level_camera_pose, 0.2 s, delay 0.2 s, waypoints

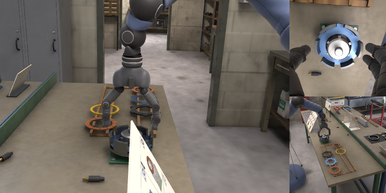R -29 378 890, 0 100 1, 100 0 3, 126, tips 0 -75 176, 15 73 178, -15 73 178. Base. Camera 489, 1 32 95, 100 -4 0
R493595472500600501600500503126t500500500i500500500m500500500 B500500500

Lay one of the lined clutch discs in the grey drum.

R482593491500600501600500504127i500501500m500501500 B500501500
